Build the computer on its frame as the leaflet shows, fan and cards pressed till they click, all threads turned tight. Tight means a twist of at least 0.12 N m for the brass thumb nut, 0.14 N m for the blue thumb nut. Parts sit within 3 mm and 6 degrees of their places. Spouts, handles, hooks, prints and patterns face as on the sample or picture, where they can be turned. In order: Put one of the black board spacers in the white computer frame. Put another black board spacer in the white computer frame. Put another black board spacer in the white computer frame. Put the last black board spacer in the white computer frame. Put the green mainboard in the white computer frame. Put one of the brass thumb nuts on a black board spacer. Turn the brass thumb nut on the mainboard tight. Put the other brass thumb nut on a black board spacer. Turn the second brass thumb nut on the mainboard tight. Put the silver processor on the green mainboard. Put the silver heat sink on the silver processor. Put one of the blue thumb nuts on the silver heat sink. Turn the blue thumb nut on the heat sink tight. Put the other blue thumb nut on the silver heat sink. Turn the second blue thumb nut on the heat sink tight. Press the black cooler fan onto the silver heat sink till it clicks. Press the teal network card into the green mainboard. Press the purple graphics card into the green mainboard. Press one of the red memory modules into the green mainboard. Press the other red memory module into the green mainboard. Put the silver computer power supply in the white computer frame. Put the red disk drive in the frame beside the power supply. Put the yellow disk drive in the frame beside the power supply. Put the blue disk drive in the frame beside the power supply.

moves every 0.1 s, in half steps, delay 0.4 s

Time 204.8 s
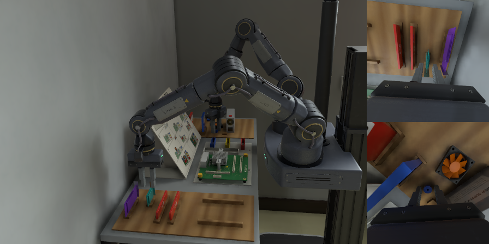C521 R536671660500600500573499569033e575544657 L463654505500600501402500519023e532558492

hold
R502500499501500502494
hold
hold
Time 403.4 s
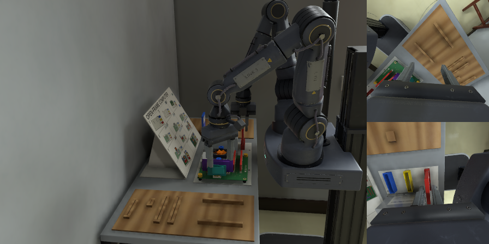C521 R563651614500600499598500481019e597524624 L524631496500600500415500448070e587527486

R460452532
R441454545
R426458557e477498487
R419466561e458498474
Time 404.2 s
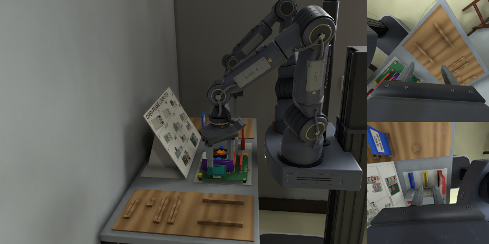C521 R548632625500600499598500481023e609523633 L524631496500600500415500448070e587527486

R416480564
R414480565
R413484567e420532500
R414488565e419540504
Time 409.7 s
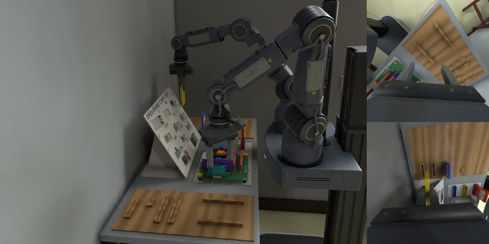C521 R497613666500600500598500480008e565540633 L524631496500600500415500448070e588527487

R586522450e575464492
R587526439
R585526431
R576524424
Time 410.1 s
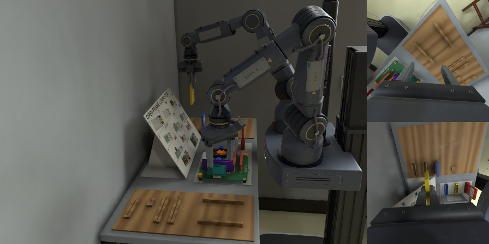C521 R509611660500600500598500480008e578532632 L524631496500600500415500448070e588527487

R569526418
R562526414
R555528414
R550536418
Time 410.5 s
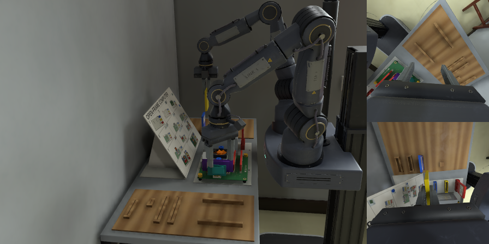C521 R527617647500600500598500480008e594525631 L524631496500600500415500448070e588527486

R545544426
R536550444
R525552462e475498470
R515556476
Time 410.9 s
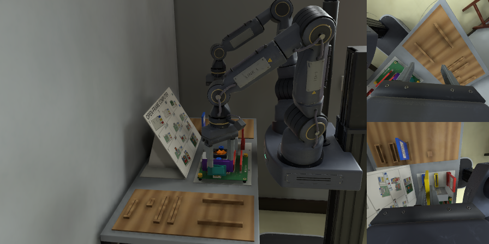C521 R539623629500600500598500480008e605523632 L524631496500600500415500448070e587527486

R507556489500498500500
R503548497
R503532501
R503518501
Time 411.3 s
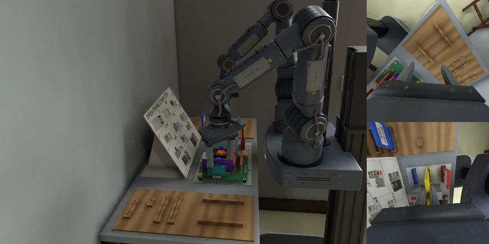C521 R545634618500600500598500480008e603523629 L524631496500600500415500448070e587527486

R503510501
R502504499
hold
hold
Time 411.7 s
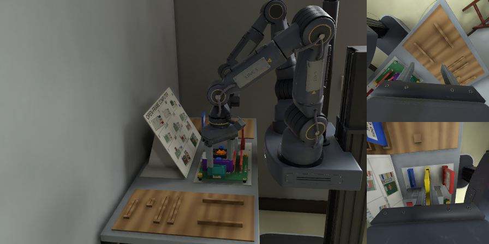C521 R545643617500600501598500481008e595524624 L524631496500600500415500448070e587527486

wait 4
R503508501
R503518501
R503526501
R503530501
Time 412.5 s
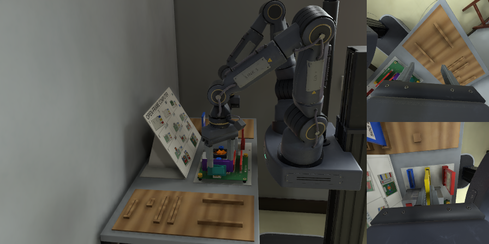C521 R545644617500600500598500481008e594524623 L524631496500600500415500448070e587527486

R503528501
R503524501
R502516499
R502510499
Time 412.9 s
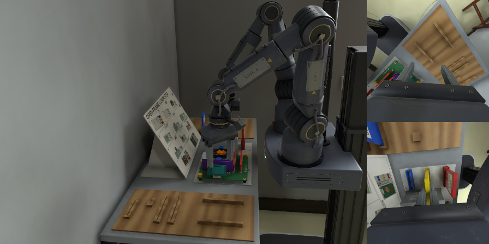C521 R545648617500600500598500481008e591525622 L524631496500600500415500448070e587527486

hold
hold
R503500501500500500511
hold
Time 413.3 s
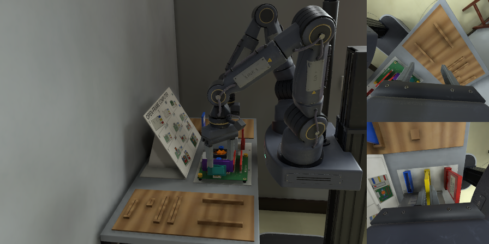C521 R545653617500600501598500481008e585527620 L524631496500600500415500448070e587527486

hold
hold
R502498499
hold
hold
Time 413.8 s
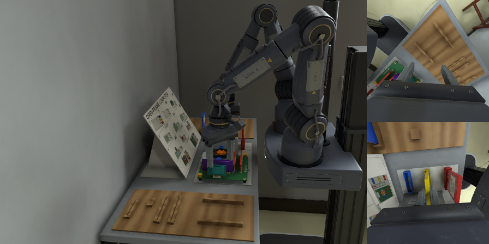C521 R545653617500600500598500481017e585527621 L524631496500600500415500448070e587527486

hold
hold
hold
hold
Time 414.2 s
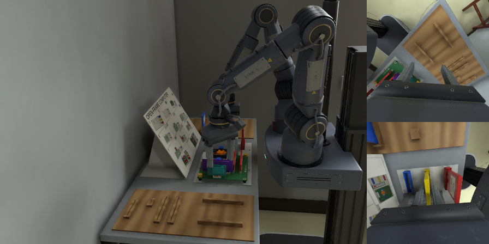C521 R546653617500600500598500481019e585527620 L524631496500600500415500448070e587527486

hold
R503488501
R503476501
R501462502
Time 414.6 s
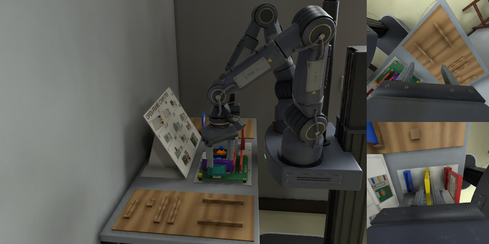C521 R545653617500600500598500481019e585527620 L524631496500600500415500448070e587527486

R499454504
R492454515
R487460530500500500504
R475464551e515500518
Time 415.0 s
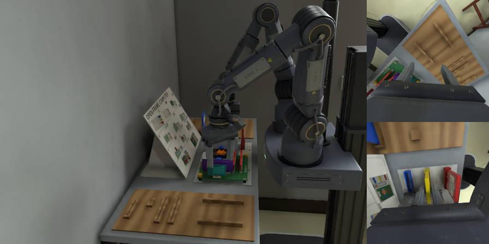C521 R546651617500600500598500481019e587526621 L524631496500600500415500448070e587527486

R463468572e502502518
R457472584e488506521
R453476592e475508521
R450480595501500502500e468512517
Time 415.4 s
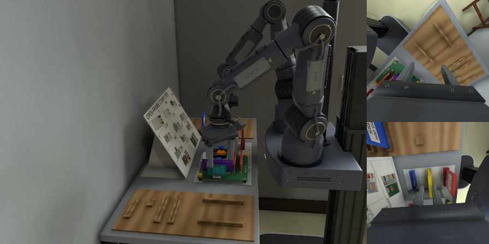C521 R544642620500600500598500481019e595524625 L524631496500600500415500448070e587527486

R450482595
R453484592
R457490584
R464500567
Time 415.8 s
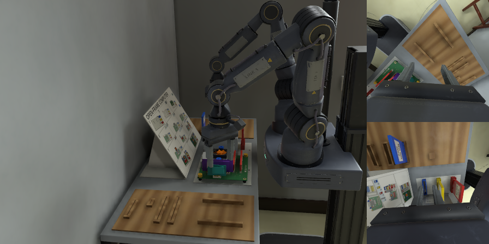C521 R535636637500600500598500481023e593525630 L524631496500600500415500448070e587527486

R472512549
R485522530
R494530515
R499532504
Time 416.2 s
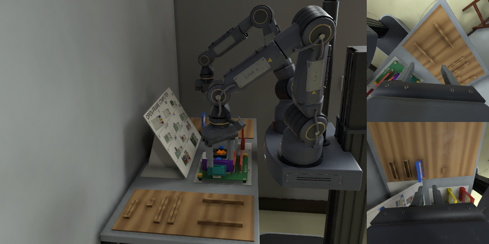C521 R525633656500600500598500481023e585529634 L524631496500600500415500448070e588527486

R501530502
R500520500
R502512499
hold
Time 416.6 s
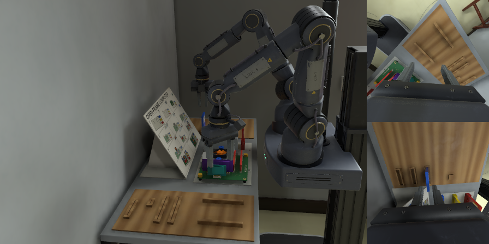C521 R520637663500600500598500481023e578533636 L524631497500600500415500448070e588527487

hold
hold
hold
hold
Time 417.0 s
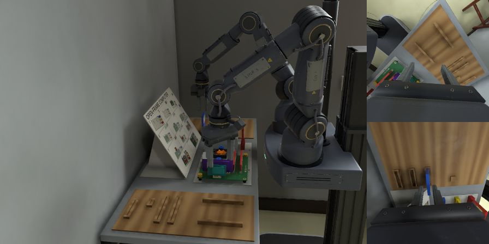C521 R520642663500600500598500481023e576534637 L524631496500600500415500448070e588527487

hold
R502508499498500501500
R502518499
R502532499499502498500
R502538499e472516497
R502536499e474516498
R502526499e484512501
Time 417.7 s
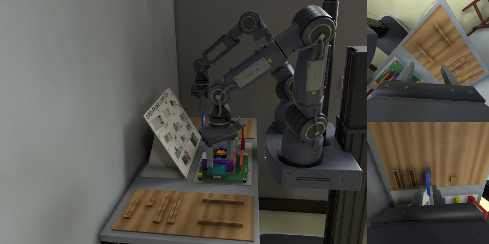C521 R520643663499600500598501481023e575534637 L524631496500600500415500448070e588527486

R502518499e490508501
R502510499e494504500
hold
hold
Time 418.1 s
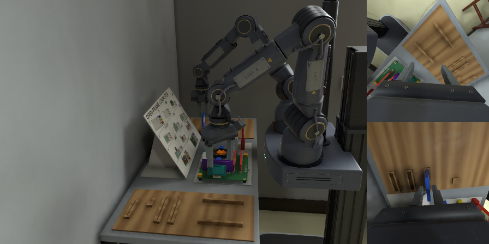C521 R520650663500600500598499480023e571537637 L524631496500600500415500448070e588527486

R502500499500500500477
hold
hold
R503498501
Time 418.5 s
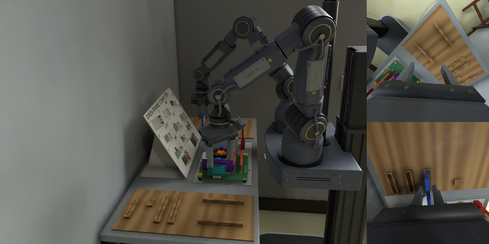C521 R520653663500600500598500480023e569539637 L524631496500600500415500448070e588527486

hold
hold
hold
hold
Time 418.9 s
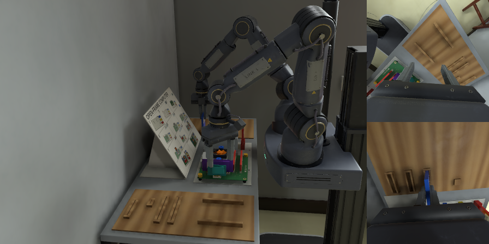C521 R520653663500600500598500480008e569539637 L524631496500600500415500448070e588527487

R502488499
R502476499
R501468497
R502466493
R506468479
R510474461
R514478434
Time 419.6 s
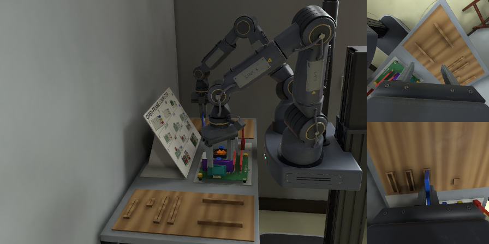C521 R520651663500600500598500480008e570538637 L524631496500600500415500448070e588527487

R517478414
R522478402e533474459
R522478396498498501500e534476457
R521478398
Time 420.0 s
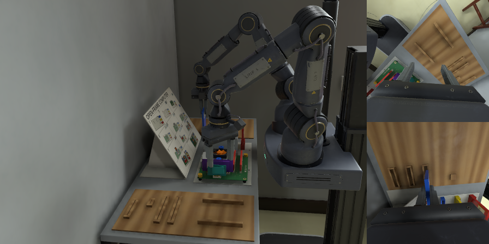C521 R521645659500600500598500480008e575534635 L524631497500600500415500448070e588527487

R521480404
R518486422500500500500
R513496445
R508508468
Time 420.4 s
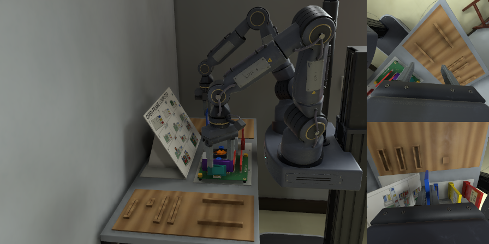C521 R525640639500600500598500480008e582529627 L524631496500600500415500448070e588527486

R504516482
R503524495
R502526499
R503520501
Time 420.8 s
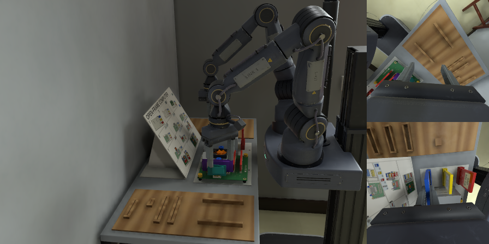C521 R528638623500600500598500481008e587527621 L524631496500600500415500448070e588527486

R503510501
hold
hold
hold
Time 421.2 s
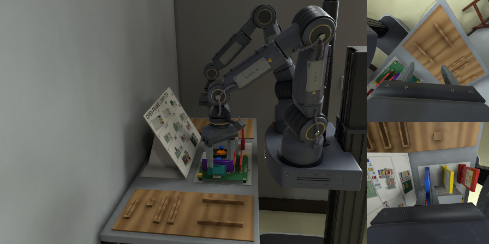C521 R528642621500600500598500481008e583528620 L524631496500600500415500448070e588527486

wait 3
R500508500
R502518499
R502526499
R503530501
R503530501
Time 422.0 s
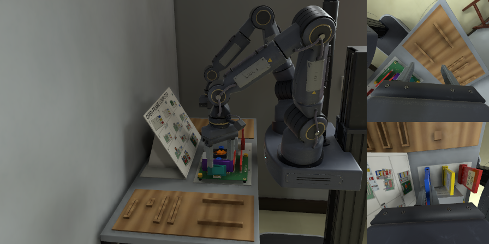C521 R528644621500600500598500481008e582528620 L524631496500600500415500448070e588527486

R502524499
R500516500
R503510501
hold
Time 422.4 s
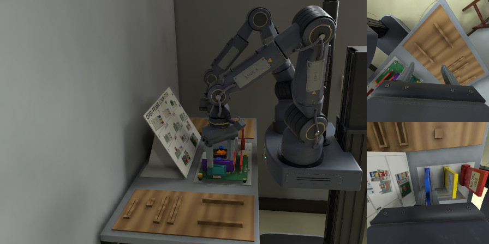C521 R528649621500600500598500481008e578530619 L524631496500600500415500448070e588527486

hold
hold
R503500501500500500511
hold
